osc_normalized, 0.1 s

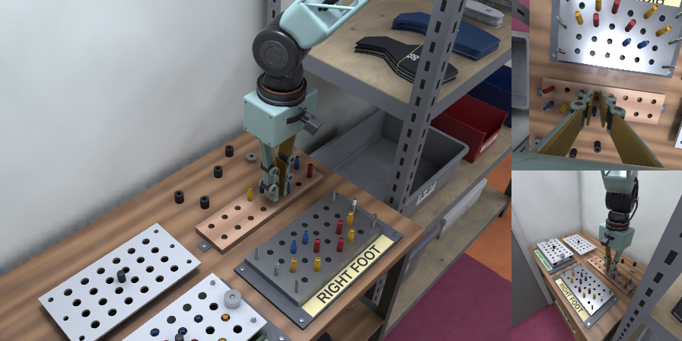R 795 471 907, 0 0 -100, -20 98 0, 13. Base. Camera 153 950 1688, 61 -41 -68, -54 -84 1

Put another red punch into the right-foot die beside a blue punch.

[0.000, 0.000, 0.000, 0.000, 0.000, 0.000, 0.92, 0.000, 0.000, 0.000]
